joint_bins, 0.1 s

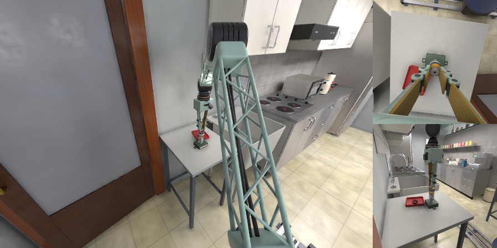R joints 31 46 81 0 52 -31, 803 -462 182, 0 -1 -100, 0 100 -1, 27. Torso joints 146. Camera 56 161 780, 73 -47 -51, -54 -84 0

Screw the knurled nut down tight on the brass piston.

128 128 128 129 128 158 31 128
